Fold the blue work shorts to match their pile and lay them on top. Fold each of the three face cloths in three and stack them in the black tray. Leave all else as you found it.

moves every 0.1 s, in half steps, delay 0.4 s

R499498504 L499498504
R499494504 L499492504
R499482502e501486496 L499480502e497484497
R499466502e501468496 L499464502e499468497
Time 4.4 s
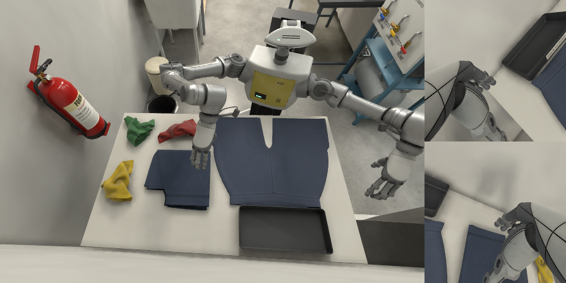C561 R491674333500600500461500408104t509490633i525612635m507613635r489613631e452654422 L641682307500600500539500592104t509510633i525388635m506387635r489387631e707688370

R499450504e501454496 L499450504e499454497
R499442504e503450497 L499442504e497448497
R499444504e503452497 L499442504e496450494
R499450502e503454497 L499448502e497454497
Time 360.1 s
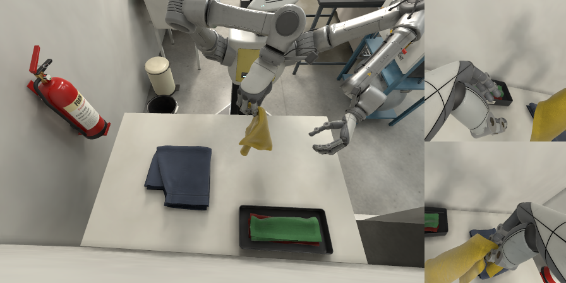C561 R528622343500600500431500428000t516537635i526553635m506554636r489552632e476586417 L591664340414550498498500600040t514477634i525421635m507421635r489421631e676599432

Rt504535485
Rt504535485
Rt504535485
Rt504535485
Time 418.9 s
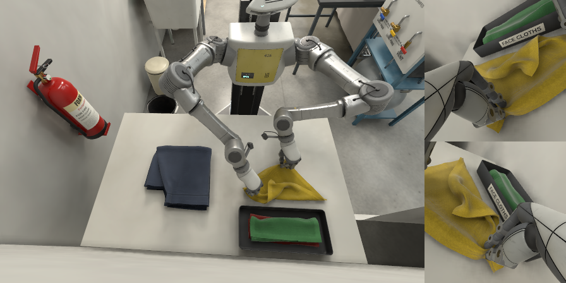C561 R537720313502600498562497421000t517539635i527553636m506554636r489552631e464629389 L578720339501600498455503589000t516462635i527447635m507445636r489449632e652651380

R499456510501506503500t503526490e513466512 L504454499502506501500t503472489
R500454513502506501500t503526490e510466514 L504452501502508501500t503472489e507470511
R499448516502508501500t503526490e505466516 L505448504500508500500t503472489e510466514
R498444518500510500500t503526490e500466519 L506444506500510500500t503472489
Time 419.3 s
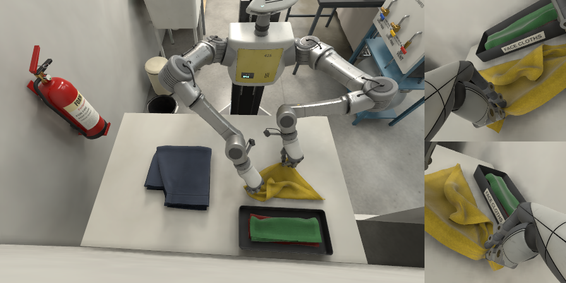C561 R537713314501600499559499419000t517539635i527553636m506554636r489552631e465623392 L578713339500600499458501591000t516462635i527447635m507445636r489449632e654647382

R498442525500512500500t503526490 L506442508500510500500t503472489
R499440529500512500500t503526490 L507440511500512500500t503472489
R500438532499512502500t503526490 L507440511500512500500t503472489
R500440532499512502500t503526490 L509440511500512500500t503472489
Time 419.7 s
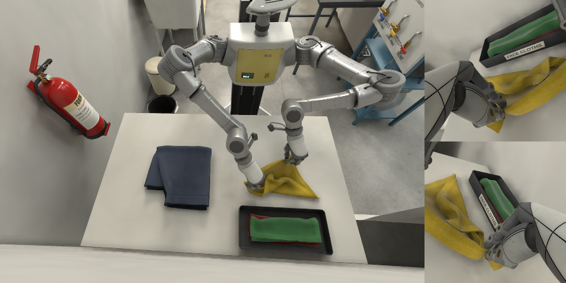C561 R537704316500600500555500416000t517539635i527553636m506554636r489552631e465615396 L579703339500600500463500593000t516462635i527447635m507445636r489449632e657640385

R500442534502512501500t503526490e502462528 L508440513500514500500t503472489
R499444535502514501500t503526490e503462530 L508442515500514500500t503472489
R500444538500514500500t503526490e502464532 L508442515500514500500t503473489
R502444540500514500500t503526490e500466532 L507444517500514500500t503473489
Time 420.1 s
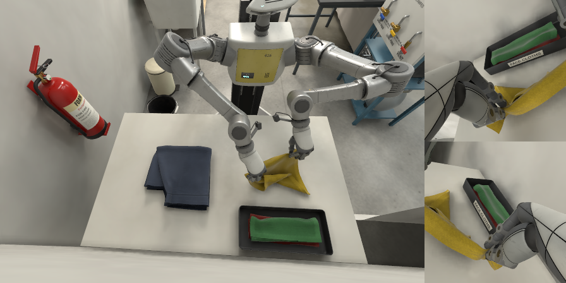C561 R537692321500600499547500412000t517539635i527553636m506554636r489552631e464607402 L581691340500600500471500596000t516462635i527447635m507445636r489449632e661634389

R501444544500514500500t503526490e500464534 L507444519500514500500t503473489
R500446546500516500500t503526490m499492496e501464536 L506446521500516500500t503473489
R501450549502516501500t503526490 L507450523501516498500t503473489
R503452551502516501500t503526490 L507452525501516498500t503473489
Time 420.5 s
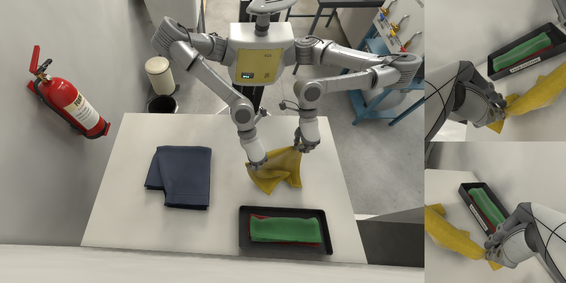C561 R537680328500600500539500408000t517539635i527553635m506554636r489552631e463599409 L583680343500600500481500598000t516462635i527447635m507445636r489449632e665629394

R503456551500514500500t503526490 L506458527500516500500t503473489
R500464552499514502500t503526490 L504462527500516500500t503473489
R500468552501514503500t503526490 L504466528500514500500t503473489
R501470555502516501500t503526490e505472535 L501468530500514500500t503473490
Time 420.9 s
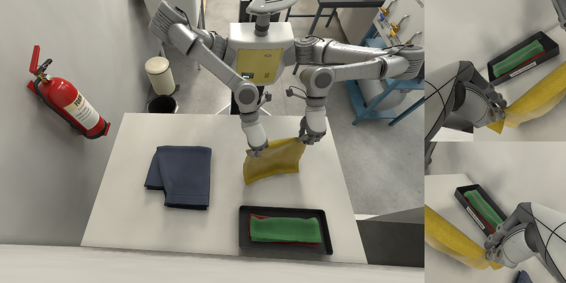C561 R537670338500600500528500404000t517540635i527553636m505554636r489552631e463591418 L584670347500600500491500600000t516462635i527447635m507445636r489449632e669625399

R501470555500516500500t503526490e507472536 L502472532500516500500t503473490
R503472558500514500500t503526490e507474536 L502474534502516501500t503473489
R503478558502514501500t503526490e506478533 L504476535502514501500t503473489m499509495
R501482555502512501500t503526490e505480531 L502480534500514500500t503473489
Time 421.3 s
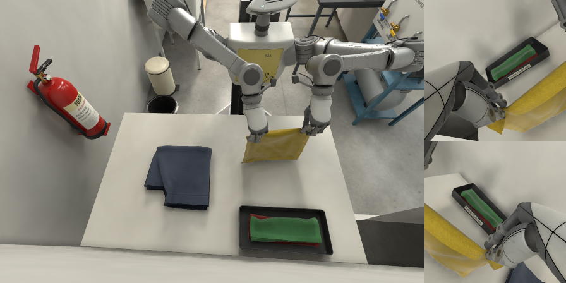C561 R537663347500600500519500402000t517540635i527553636m505554636r489552631e462587423 L585663351500600500501500600000t516462635i527447635m507445636r489449632e671623402

R500486546500510500500t503526490 L501486530500512500500t503473490
R499490535500508500500t503526490 L499490523500508500500t503473490
R500494521t503526490 L500494515t503473490
R499496508t503526490 L498496506500502500500t503473490
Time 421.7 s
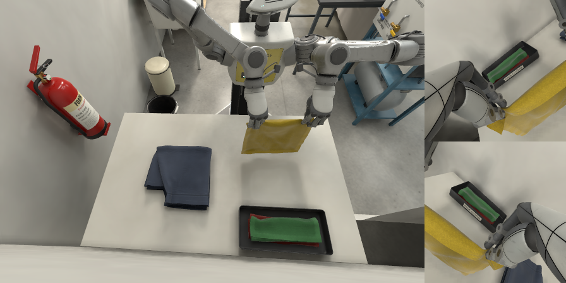C561 R538658359500600500508500400000t517540635i527553636m505554636r489552631e463581433 L586657359500600500513500599000t516462635i527447635m508445636r489449632e676621408

Rt503526490 Lt503473490
Rt503526490 Lt503473490
Rt503526490 Lt503473489
Rt503526490 Lt503473489
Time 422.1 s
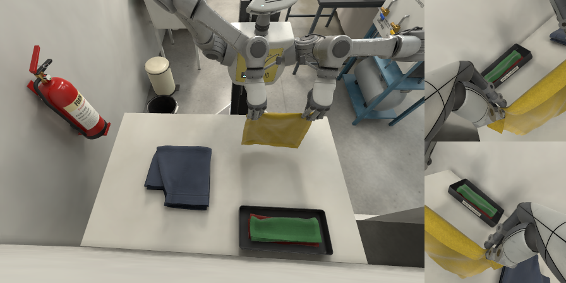C561 R538656365500600500503500400000t517540635i527554636m505554636r489552631e463579436 L586656363500600500518500598000t516461635i528447635m508445636r489449632e677620410

R499498504500502500500t503526490 Lt503473489
Rt503526490 Lt503473490
Rt503526490m501491496 Lt503473490
Rt503526490 Lt503473489
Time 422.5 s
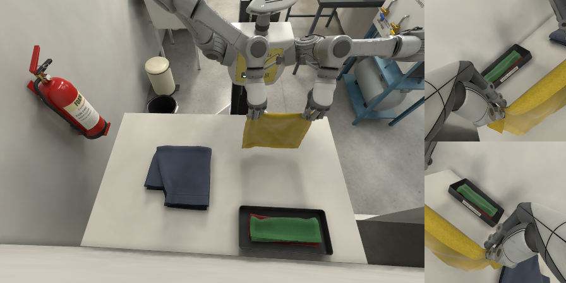C561 R538656365500600500503500400000t517540635i527554636m505554636r489552631e463579436 L586656362500600500518500598000t517461635i528447635m508445636r489449632e677620410

Rt503526490m500491496 Lt503473489
Rt503526490 Lt503473489
Rt503526490 Lt503473489
Rt503526490 Lt503473489
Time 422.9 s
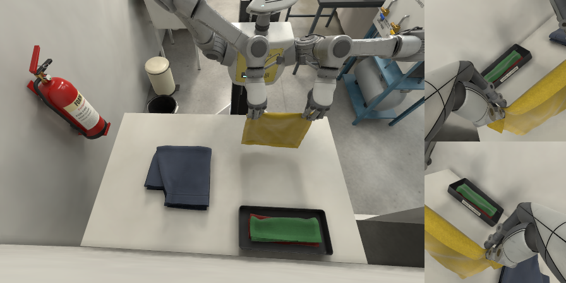C561 R538656365500600500502500400000t517540635i527554636m507554636r489552631e463579436 L586656362500600500518500598000t517461635i528447635m508445636r489449632e677620410

Rt503526490 Lt503473489
Rt503526490 Lt503473489
Rt503526490 Lt503473489
Rt503526490 Lt503473489
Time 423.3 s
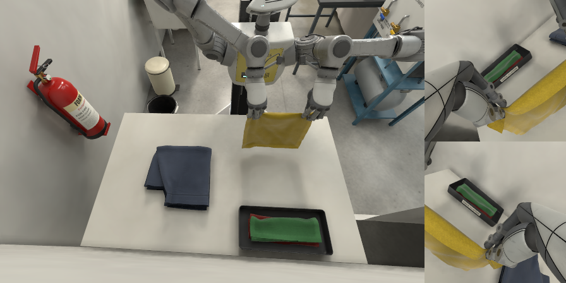C561 R538656365500600500502500400000t517540635i527554636m507554636r489552631e463579436 L586656362500600500518500598000t517461635i528447635m508445636r489449632e677620410

Rt503526490 Lt503473489
Rt503526490 Lt503473489
Rt503526490 Lt503473489
Rt503526490 Lt503473490
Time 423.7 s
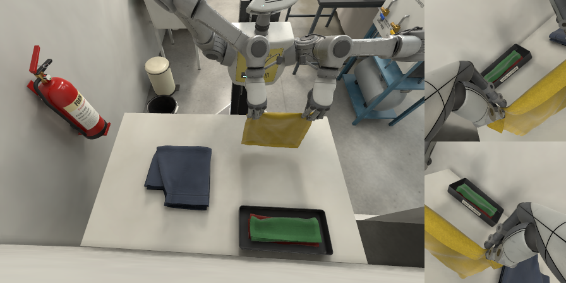C561 R538656365500600500502500400000t517540635i527554636m507554636r489552631e463579436 L586656362500600500518500598000t517461635i528447635m508445636r489449632e677620410

Rt503526490 Lt503473490
Rt503526490 Lt503473489
Rt503526490 Lt503473489
Rt503526490 Lt503473489m498510495
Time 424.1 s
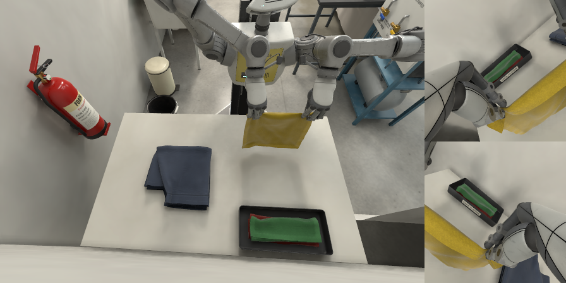C561 R538656365500600500502500400000t517540635i527554636m507554636r489552631e463579436 L586656362500600500518500598000t517461635i528447635m508445636r489449632e677620410

Rt503526490 Lt503473489
Rt503526490 Lt503473489
Rt503526490 Lt503473489
Rt503526490 Lt503473489
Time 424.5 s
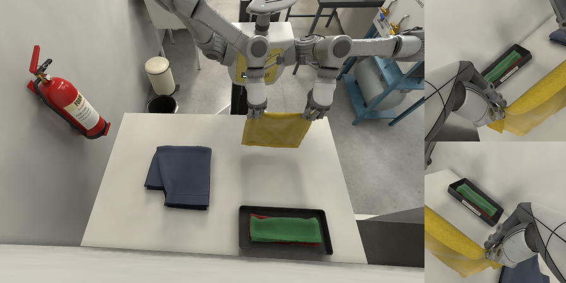C561 R538656365500600500502500400000t517540635i527554636m507554636r489552631e463579436 L586656362500600500518500598000t517461635i528447635m508445636r489449632e677620410

Rt503526490 Lt503473489
Rt503526490 Lt503473489
Rt503526490 Lt503473489
Rt503526490 Lt503473489
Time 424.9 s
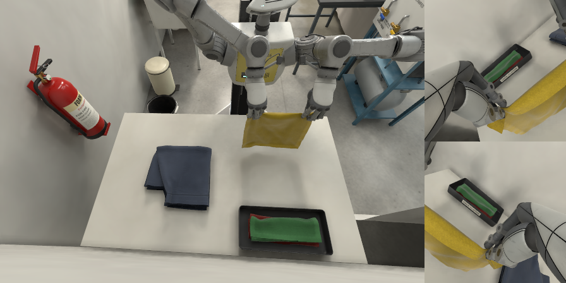C561 R538656365500600500502500400000t517540635i527554636m507554636r489552631e463579436 L586656362500600500518500598000t517461635i528447635m507445636r489449632e677620410

Rt503526490 Lt503473489
Rt503526490 Lt503473489
Rt503526490 Lt503473489
Rt503526490 Lt503473489
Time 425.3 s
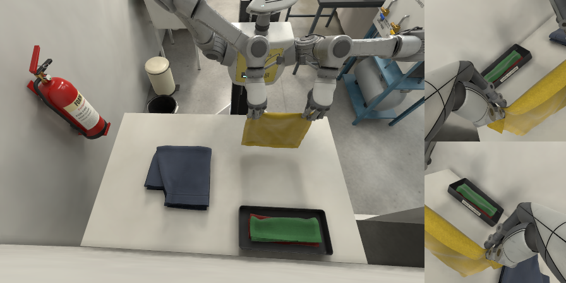C561 R538656365500600500502500400000t517540635i527554636m507554636r489552631e463579436 L586656362500600500518500598000t517461635i528447635m507445636r489449632e677620410

Rt503526490 Lt503473489
Rt503526490 Lt503473489
Rt503526490 Lt503473489
Rt503526490 Lt503473489
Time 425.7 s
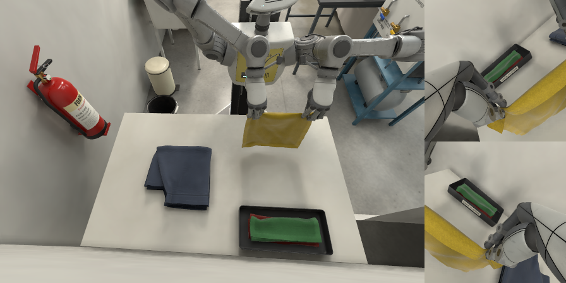C561 R538656365500600500502500400000t517540635i527554636m507554636r489552631e463579436 L586656362500600500518500598000t517461635i528447635m507445636r489449632e677620410

Rt503526490 Lt503473489
Rt503526490 Lt503473489
Rt503526490 Lt503473489
Rt503526490 Lt503473489
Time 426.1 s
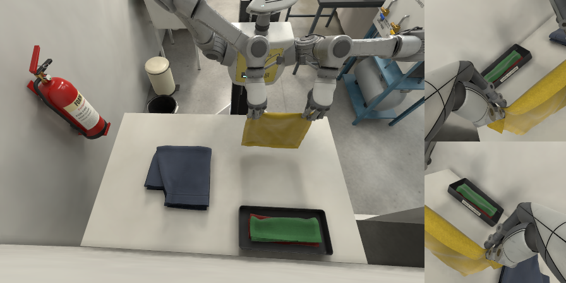C561 R538656365500600500502500400000t517540635i527554636m507554636r489552631e463579436 L586656362500600500518500598000t517461635i528447635m507445636r489449632e677620410

Rt503526490 Lt503473489
Rt503526490 Lt503473489
R499500504t503526490 L499500504t503473489
R499504508t503526490 L499502510t503473489
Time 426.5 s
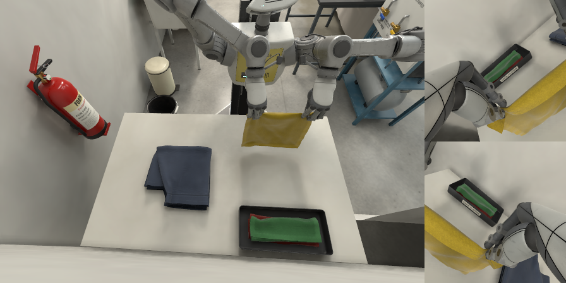C561 R538656365500600500502500400000t517540635i527554636m507554636r489552631e463579436 L586656362500600500518500598000t517461635i528447635m507445636r489449632e677620410

R499508516t503526490 L501508517t503473489
R501512523t503526490 L502512521t503473489e506498508
R501516523t503526490 L501518523t503473489
R500522519t503526490 L500520519t503473489
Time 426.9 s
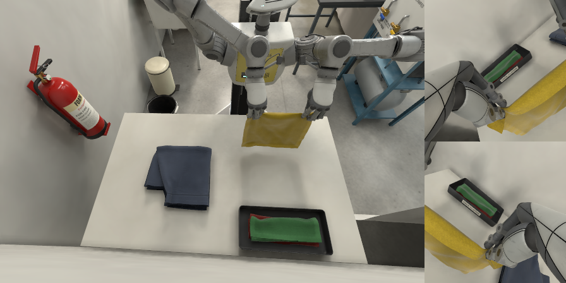C561 R538656365500600500502500400000t517540635i527554636m507554636r489552631e463579436 L586656363500600500518500598000t517461635i528447635m507445636r489449632e677620410

R498526512t503526490 L498524512t503473489
R498528499t503526490 L496528499t503473489
R498528487t503526490 L497530489t503473489
R497528476t503526490e509510473 L497528476t503473489
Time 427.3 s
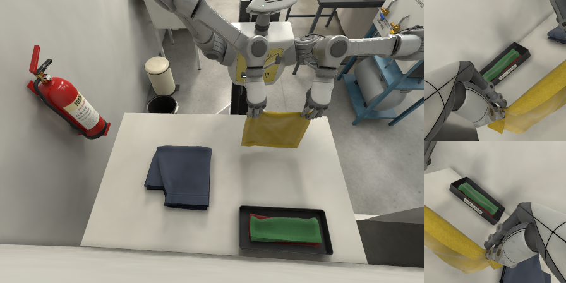C561 R539659369500600500502500400000t517540635i527554636m507554636r489552631e463579437 L586659367500600500518500598000t517461635i528447635m507445636r489449632e679620411

R497526470t503526490e509512471 L498524468t503473489
R496520461t503526490e508514469 L496520461t503473489
R494516454t503526490e507518464 L496516455t503473489
R496514448t503526490e508518463 L495516450t503473489
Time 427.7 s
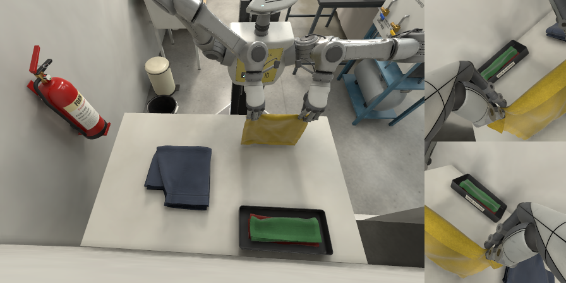C561 R538665368500600500502500400000t517540635i527554636m507554636r489552631e464580432 L586665365500600500518500598000t517461635i528447635m507445636r489449632e679623409

R495518450t503526490e510520463 L497516451t503473489
R496516453t503526490 L496516453t503473489
R497516457t503526490 L497516457t503473489
R496512465t503526490 L496512465t503473489
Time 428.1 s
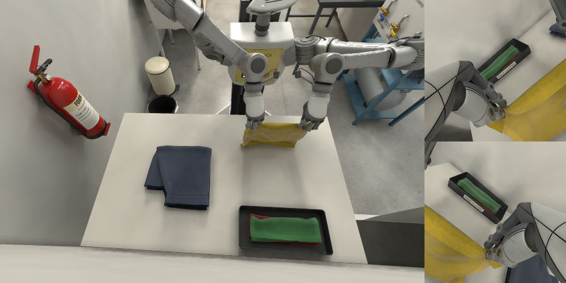C561 R538670359500600500502500400000t517540635i527554636m507554636r489552631e466583426 L586670356500600500518500598000t517461635i528447635m507445636r489449632e677627405

R496508473t503526490 L498508474t503473489
R497504489t503526490 L498502487t503473489
Rt503526490 Lt503473489
R499498504t503526490 L499498504t503473489
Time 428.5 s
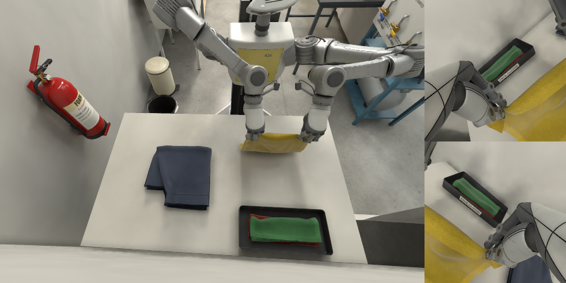C561 R537674349500600501502501400000t517540635i527554636m507554636r489552631e467587420 L585673346500600500518500598000t517461635i528447635m507445636r489449632e675630401

Rt503526490 Lt503473489
Rt503526490 Lt503473489
R498500499t503526490 L498500499t503473489
R499504491t503526490 L499504491t503473489
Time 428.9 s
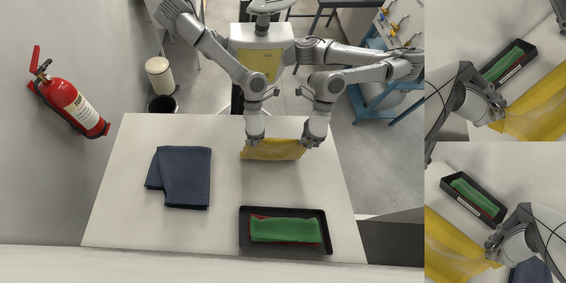C561 R537675347500600500502500400000t517540635i527554636m507554636r489552631e468588419 L585674344500600500518500598000t517461635i528447635m507445636r489449632e674631400

R498508480t503526490 L498508480t503473489
R496516467t503526490 L496516467t503473489
R496522459t503526490e514520471 L496522459t503473489
R496526453t503526490e517522468 L496526455t503473489
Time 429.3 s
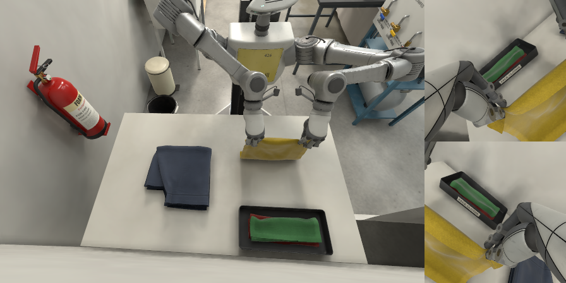C561 R537675346500600500502500400000t517540635i527554636m507554636r489552631e468588418 L585674343500600500518500598000t517461635i528447635m507445636r489449632e674631400

R496528453t503526490 L496528453t503473489
R496530453t503526490 L494530452t503473489e482520477
R494534452t503526490 L496532453t503473489e481518479
R494534454t503526490 L496532455t503473489
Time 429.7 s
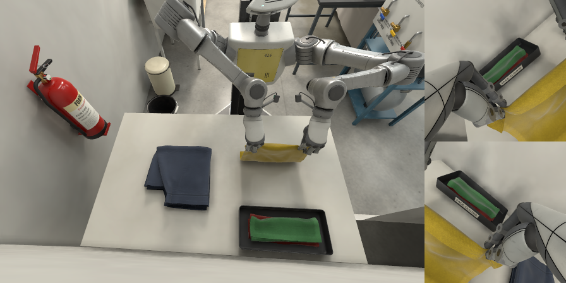C561 R537679339500600500502500400000t517540635i527554636m507554636r489552631e470592413 L584678336500600500518500598000t517461635i528447635m507445636r489449632e671635396

R495534456t503526490 L497536457t503473489
R497536457t503526490 L495536456t503473489
R496538459t503526490 L496538459t503473489
R496540459t503526490e517536466 L496540459t503473489
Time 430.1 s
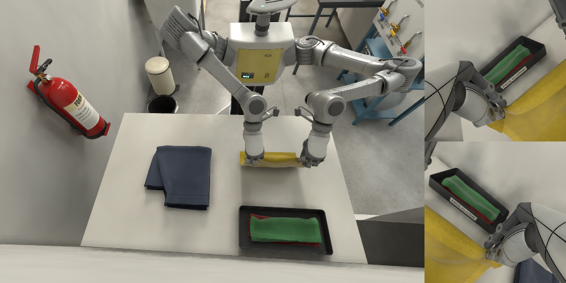C561 R536685328500600501502501400000t517540635i527554636m507554636r489552631e472598406 L584685326500600500518500598000t517461635i528447635m507445636r489449632e668638392

R496540459t503526490 L496540459t503473489
R498542461t503526490 L496540461t503473489
R495542463t503526490 L497542463t503473489
R496542465t503526490 L496542465t503473489
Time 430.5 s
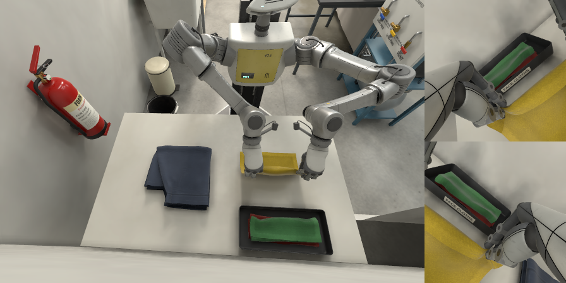C561 R535693319500600501502501400000t517540635i527554636m507554636r489552631e475604399 L583693316500600500518500598000t517461635i528447635m507445636r489449632e665644388

R497538470t503526490 L497540470t503473489
R497532478t503526490 L497532478t503473489
R497522484t503526490e511522485 L499522485t503473489
Rt503526490 L500510494t503473489
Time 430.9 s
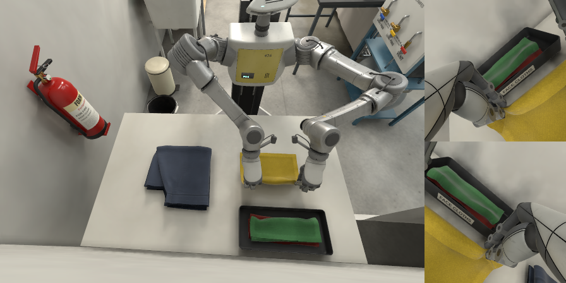C561 R535701312500600501502501400000t517540635i527554636m507554636r489552631e477610395 L583701309500600500518500598000t517461635i528447635m507445636r489449632e662649385

Rt503526490 Lt503473489
Rt503526490 Lt503473489
R499498502t503526490 Lt503473489
Rt503526490 Lt503473489
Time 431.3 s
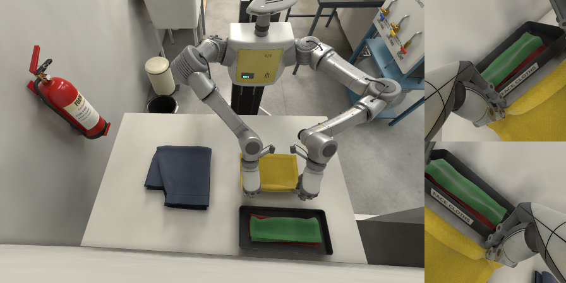C561 R535709306500600500502500400000t517540635i527554636m507554636r489552631e479616391 L582708303500600500518500598000t517461635i528447635m507445636r489449632e659654383

R499500504502500501500t503526490 L499498504503500499500t503473489
R498500506506500500500t503526490 L498498506506500500500t503473489
R499500510511500499500t503526490 L499500510513500500500t503473489
R500502513515500499500t503526490 L500502513517500499500t503473489
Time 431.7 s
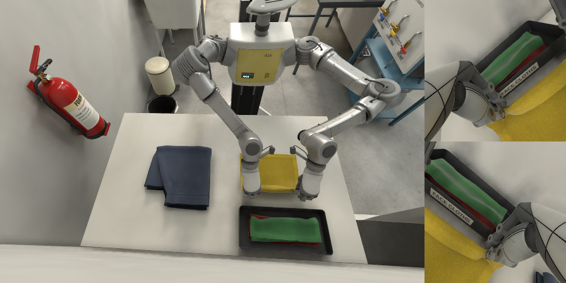C561 R535709306500600500502500400000t517540635i527554636m507554636r489552631e479616390 L582709303500600500518500598000t517461635i528447635m507445636r489449632e659654383

R500506515520500498500t503526490 L500504515520500498500t503473489
R499508516523500499500t503526490 L499506516521500498500t503473489e478488491
R500510519525500500500t503526490 L500510519524500497500t503473489
R502512521525500500500t503526490 L500510521524500497500t503473489
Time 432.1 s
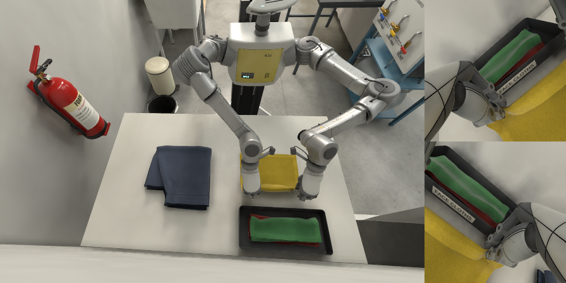C561 R535709307500600507502507400000t517540635i527554636m507554636r489552631e480616390 L583709305500600508518492598000t516461635i528447635m507445636r489449632e658653382

R501514523524500497500t503527489 L500512521526500498500t503473489
R501516523524500497500t503527489 L502516521526500498500t503472489
R499518523523500499500t503527490 L501520523523500499500t503472489
R501520523521500500500t503527490e511530485 L499522523520500498500t503472489
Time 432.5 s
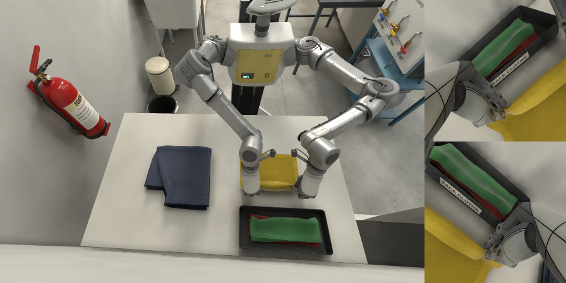C561 R535712311501597524503524403000t517540635i527553636m507554636r489552631e481620389 L583711309501597524518476596000t516462635i528447635m507445636r489449632e654651381

R501522523517500499500t503527489e511526487 L502522521517500499500t503472489
R500524521513500498500t503527489m498491495 L502522521513500498500t503472489
R498522518511500499500t503527489 L500522519509500499500t503472489
R500518515t503527489m499490495 L498518514506500500500t503472489
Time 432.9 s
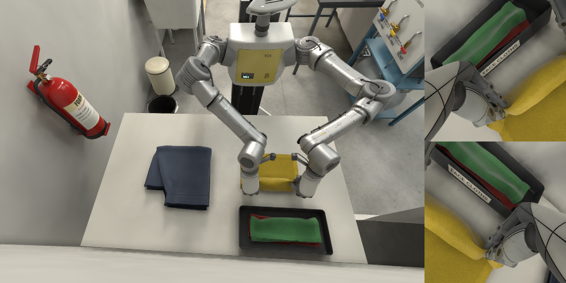C561 R535715316503592539503539408000t517540635i527554636m507554636r489552631e481625386 L583715314502592539518461590000t516462635i527448635m507445636r489449632e651652380

R501510511504500501500t503527489 L499510510t503472489
R500504506t503527489 Lt503472489
Rt503527489 Lt503472489
Rt503527489 Lt503472489
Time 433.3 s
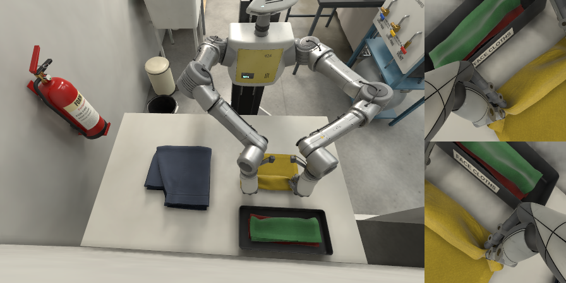C561 R535720320503589546503546411000t517540635i527554636m505554636r489552631e482628385 L583720317503589546517454587000t516462635i527448635m507446636r489449632e650654379

Rt503527489 Lt503472489
Rt503527489 Lt503472489
Rt503526490 Lt503473489
R498496506t502518493i496493497m500497497r500505501 L501496504t502481493i496506497m499503497r500494500
R499494508t500501497i498507500m500510499r500515501 L499496508t500497497i499491501m499491499r500484501
R499494510t498490499i500518501m500517500r500518500 L501494511t499509499i498481501m499487499r500482500
R499494510t498487499i500519500m500516499r500512499 L501494511t498512500i498484499m500484500r500488500
R499494510t498488501i499513499m500510500r500508499 L501494509i498488499r500492499
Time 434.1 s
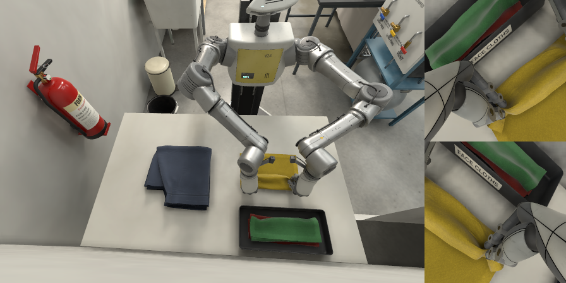C561 R536721320503588547503547412000t517540635i527554636m506554636r489552631e482628385 L583720318502588547517454587000t516462635i527448635m507446636r489449632e651654379

R499494510t499495500i499503499 L501494509t499504500i499496499m500495500
R499494510t500499500 L501494511i500499500
R499494510 L499494510
R499494510 L499494510
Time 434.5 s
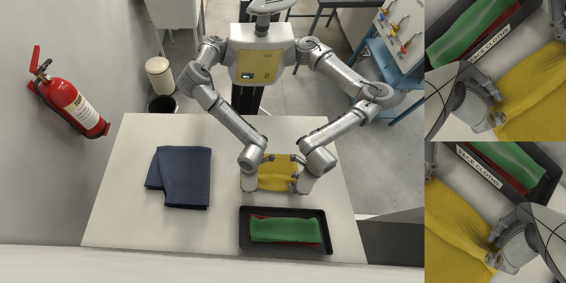C561 R536720322503588547503547412027t515529634i525573636m506572635r489570631e481627385 L584720319503588547517454587026t515471634i525429635m507428635r488430632e652654380

R498494508 L499494508
R498496506 L500494506
hold
hold
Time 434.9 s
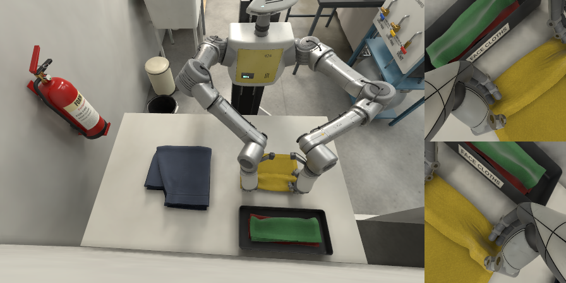C561 R536719324503588547503547412028t515528634i525573635m506573635r489573631e480625386 L584719321502588547517454587028t515471634i525428635m506427635r488427631e653653380

hold
R499492504498500499500 L499492504
R499484504496500499500 L499484504498500499500
R501476504494500500500 L496476505494500500500
R502472507492500499500e503478509 L496470507489500501500
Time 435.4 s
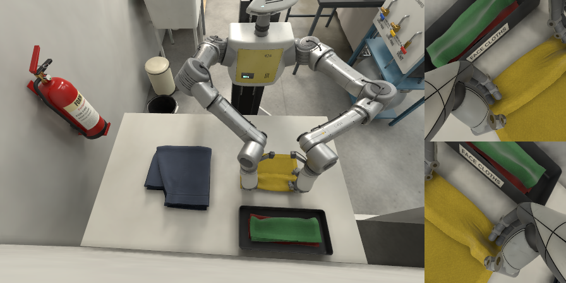C561 R536719324503588547503547412028t515528634i525573635m506573635r489573631e480625386 L584718321502588547517454587028t515471634i525428635m506427635r488427631e654653381

R501468511489500501500 L499468510487500500500
R500466515487500500500 L502468513487500500500
R499468516485500501500 L501470517485500500500
R500474519483500501500 L500472519485500501500e522482516
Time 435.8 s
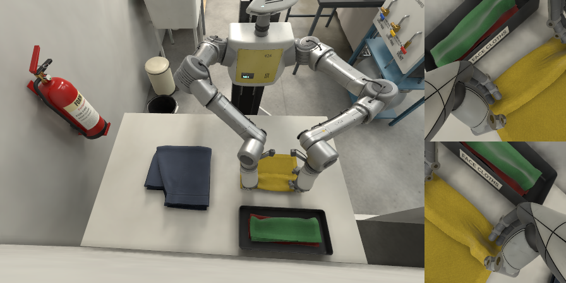C561 R536716324503590544503544410028t515528634i525573635m506573635r489573631e479623387 L583715322502590544517456588028t515471634i525428635m506427635r488427631e654652381

R500480519485500501500 L500478521487502502500
R501484517489500501500 L501484517489500501500
R501490511 L499492510494500500500
R498496506498500499500
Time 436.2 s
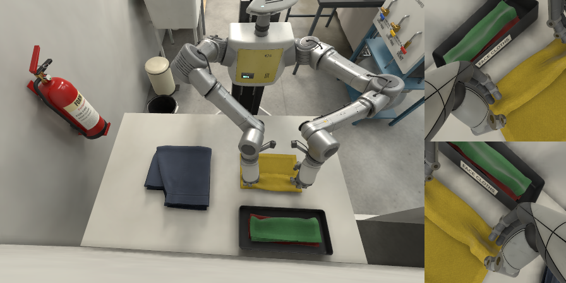C561 R536710327502593535503535407028t515528634i525573635m506573635r489573631e478615392 L584710324503594535517465592028t515471634i525428635m506427635r488427631e658648384

hold
hold
R499508497 L501506498
R498518493 L502516492
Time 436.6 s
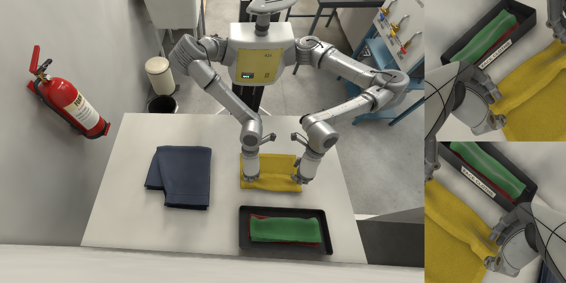C561 R536707329502596529503529404028t515528634i525573635m506573635r489573631e477609395 L584707326502596529518471594028t515471634i525428635m506427635r488427631e662646386

R497530489 L502530488
R495534488 L502536486
R496536492 L502536492
R497534497e511522485 L501534496
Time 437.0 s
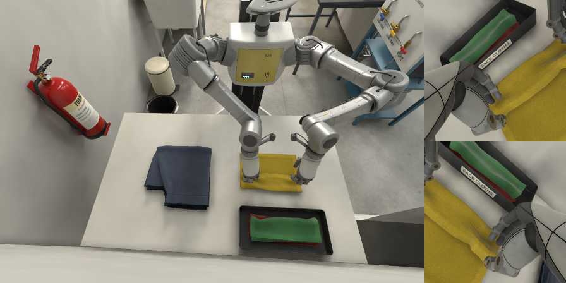C561 R536709328502596529503529404028t515528634i525573635m506573635r489573631e477611394 L584709325502596529518471594028t515471634i525428635m506427635r488427631e662647386

R499532504 L501530504
R499528508 L501528509
R500520515 L500518515
R500510519 L498508518
